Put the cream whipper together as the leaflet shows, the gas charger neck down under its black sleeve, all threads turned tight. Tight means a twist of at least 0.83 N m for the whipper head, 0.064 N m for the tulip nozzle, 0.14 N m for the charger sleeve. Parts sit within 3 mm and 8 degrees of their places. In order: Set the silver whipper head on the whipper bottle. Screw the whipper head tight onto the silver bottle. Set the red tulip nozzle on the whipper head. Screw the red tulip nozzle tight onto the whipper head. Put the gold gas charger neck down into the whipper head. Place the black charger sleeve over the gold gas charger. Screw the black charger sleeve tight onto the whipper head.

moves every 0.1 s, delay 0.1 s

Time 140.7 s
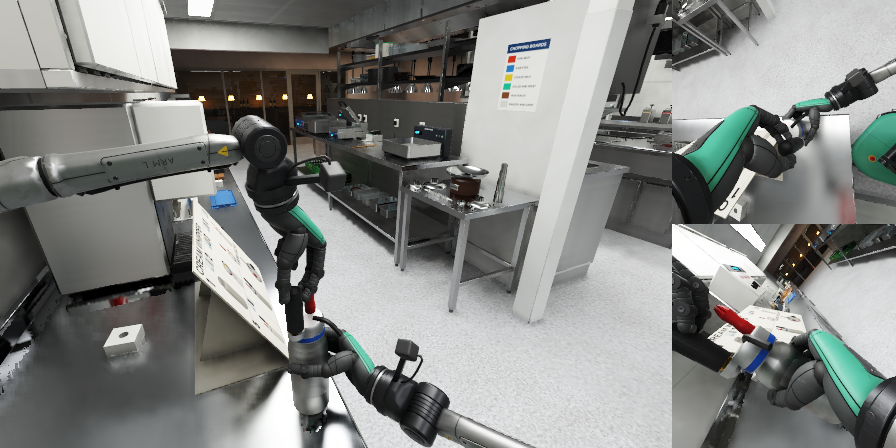C523 R485605356400504504504500600050t516510624i521575625m504575624r488577621l473589609e582577269 L485568348475593471441462429023t515472625i524436625m506434625r490457557l478459552e409523302

L500500500500502500500t500490498i499504499m501504499
Lt500488497i499505499m500505499r500499499l500499499
Lt500487497r500499498
L499500500500499500500t500491498i499504499m500504499
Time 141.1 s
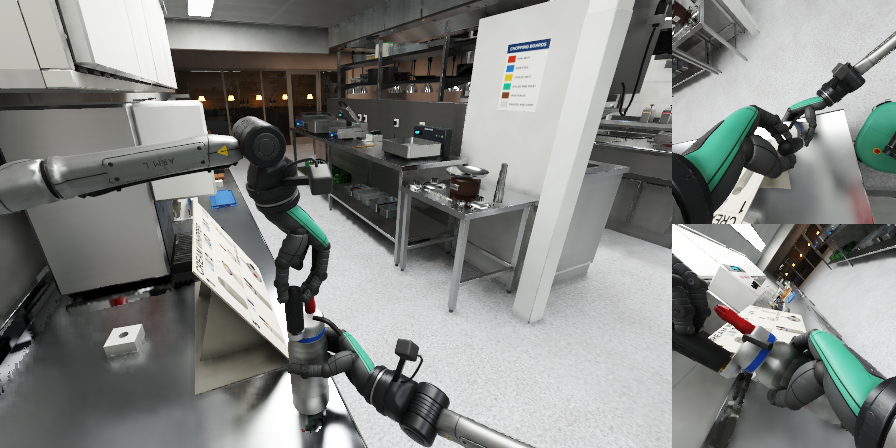C523 R485605356400504504504500600050t516510624i521575625m504575624r488577621l473589609e582577269 L485568348473593474435463434022t515472624i524436625m506434625r490457557l479459552e409523302

L499500500500496500500t500497499i500501499m500501499r500501500l500501500
L499500501499489500500t500501500i500499500m500499500r500501501l500501501
L498500501499472501500t500502500i500498500m500498500e501492498
Rt499515500 L497500501498454501500t501502500i500498500m500498500r500500501
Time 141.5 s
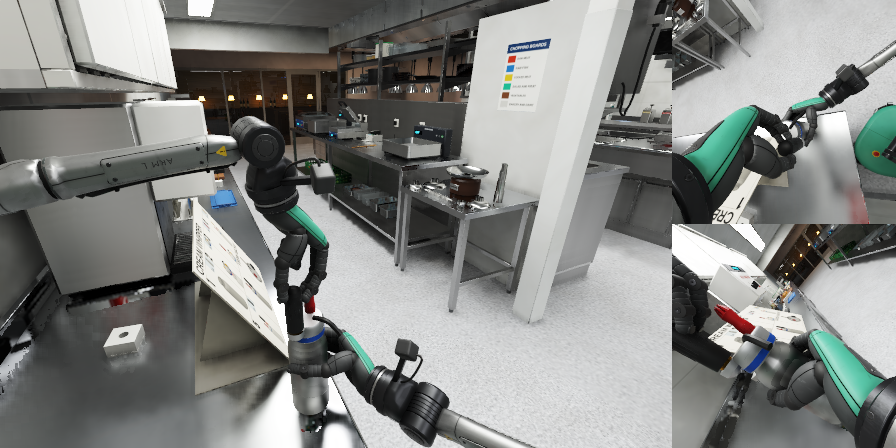C523 R485605356400504504504500600050t516510624i521575625m504575624r488577621l473589609e582577269 L485568348477593470444462426024t515473624i524435625m506433625r490458557l478459552e409522302

L497500501499446501500t501502500i500497500m500497500
L496500501499445501500t500504500i500494500m500495500r500500502l501500501
L496500500499445500500m500497500r500501504l500500503
L497500499499445500500r500501505e507491501
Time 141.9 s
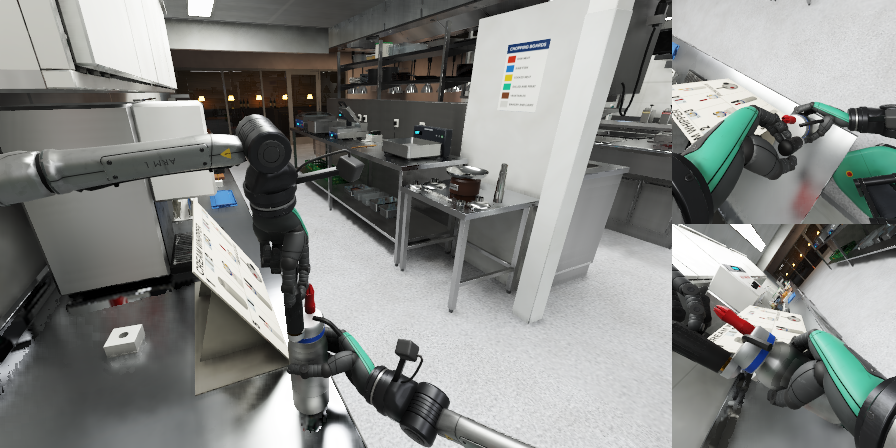C523 R485605356400504504504500600050t515510625i521575625m504575624r488577621l473589609e582577269 L485568349501592462504462408030t515476624i524432625m506430625r490458558l478459553e410520302

L497499498499445501500t500501500r500501505l500501503
L497499498499445501500r500501503
L498500497499444500500r500500502l500500502e511492503
L498500497499444500500r500500502l500500502
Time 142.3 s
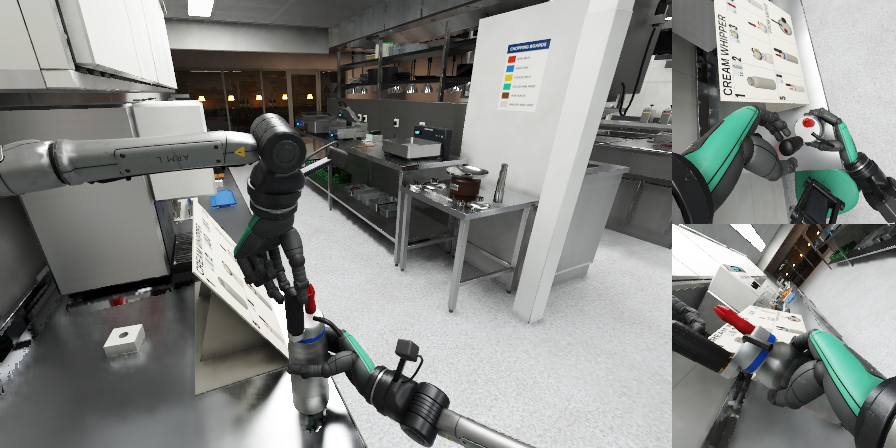C523 R485605356400504504504500600050t515510625i521575625m504575625r488578621l473589609e582577269 L484568348530592476571462441035t515478624i524428625m506428625r490459564l478460556e413517302

L499499496499445501500
L500500496499445501500l501501502
L500500497499445501500e511494503
L501500497499445501500
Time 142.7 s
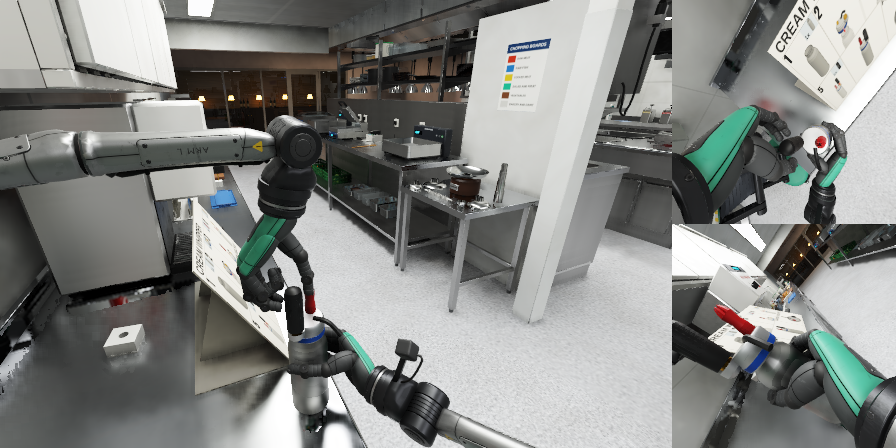C523 R485605356400504504504500600050t515510625i521575625m504575625r488578621l473589609e582577269 L484568348538592510589461522035t515478624i524428625m506428625r490459566l479461559e419514304

L502499497499444501500
L503500497499444501500
L503499498499445501500
L503499499499449501500e502496499
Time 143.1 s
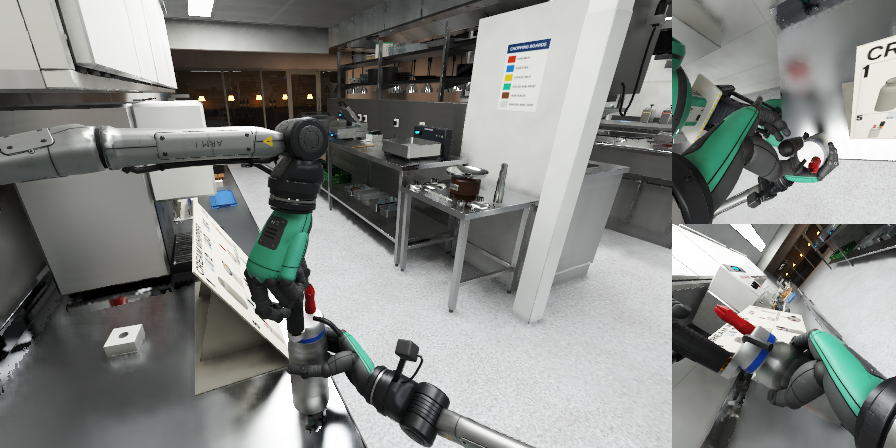C523 R485605356400504504504500600050t515510625i521575625m504575625r488578621l473589609e582577269 L485568348520592532551462577035t515478624i524428625m506428625r490459566l479461559e421513305

L502499499499468500500
Rt501515499m500495499 L500499500500489500500
hold
hold
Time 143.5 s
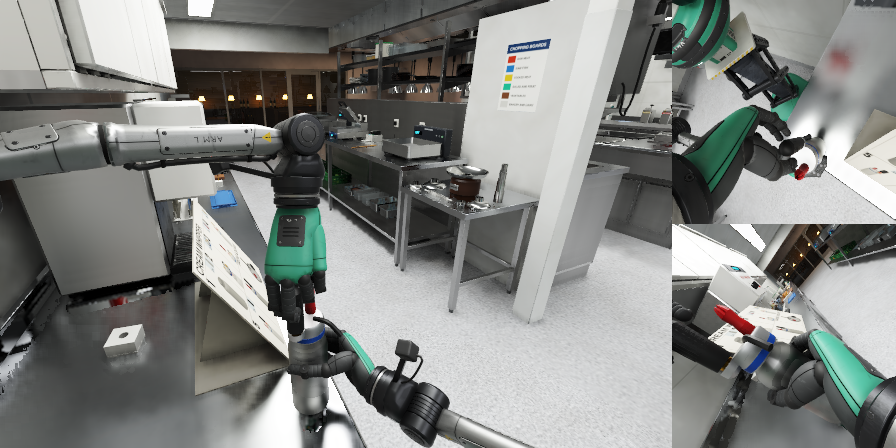C523 R485605356400504504504500600050t515510625i521575625m504575625r488578621l473589609e582577269 L485568347502593538509462592035t515478624i524428625m506428625r490459566l479461559e422512305

L500500500500502499500t500497500i500503500m500503500
L501500500500503499500t500495500i500505500m500505500
L500500499500506500500t500495500
L499500499500510500500t500495500i500505500m500505500
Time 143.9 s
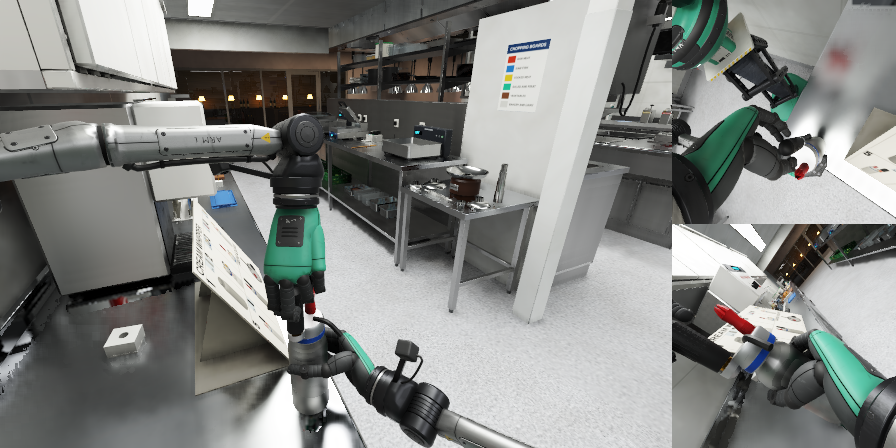C523 R485605356400504504504500600050t515510625i521575625m504575625r488578621l473589609e582577269 L485568348504593538511462592030t515476624i524431625m506431625r490459566l479461559e422512305

L499500500500519500500t500496499i500502499m500502499
L498500501500529500500t501487496i499505498m500505498r500500498l500500498
L497500501501542500500t501481494i499508498m500507497r500500497
L497500502501552500500t501481494i499509498m500508497l501500497e498500499
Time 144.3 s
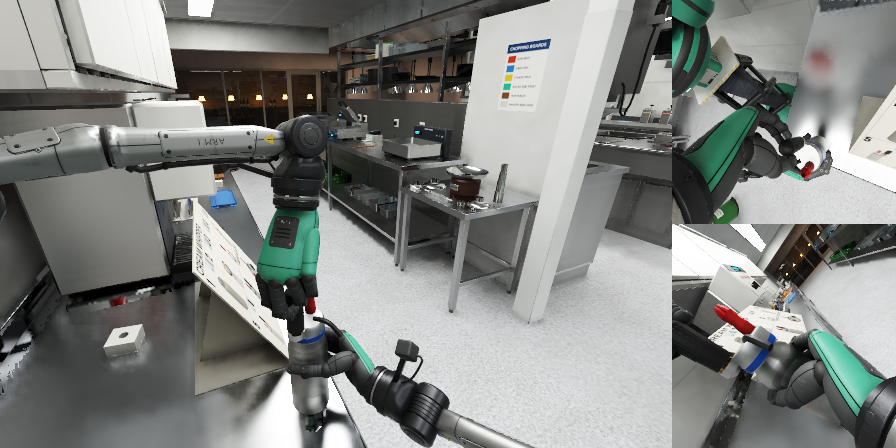C523 R485605356400504504504500600050t515510625i521575625m504575625r488578621l473589609e582577269 L485568348517593534543462582023t516472624i524434625m506434625r490459565l479461558e421513305

L497500502501556500500t500484495i499507498m500508497r500500497
L498500503500557500500r500500497l501499498
L499501504500558500500l500500498e492502497
L500501504501558499500t500483495i499507498r499500497l500500498e490500495
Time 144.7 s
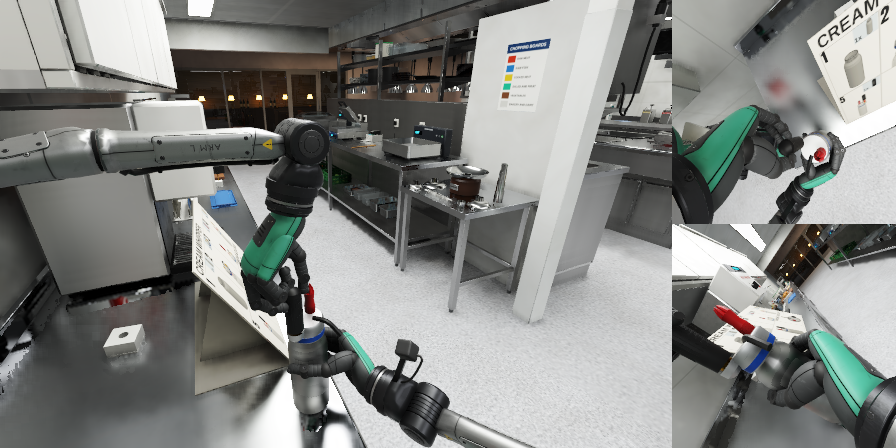C523 R485605356400504504504500600050t515510625i521575625m504575625r488578621l473589609e582577269 L484568348536593509590463522022t516472624i524435625m506434625r491459561l479460555e419514304

L501500503501557499500t500480494i499508498m500509497l500500498
L502500503501557499500t501477492i498510497m500511496r500500497l500499498
L502501503501557499500r500499497l500499498
L503501502501558499500t500481494i499508498m500510496l500499498e487507495
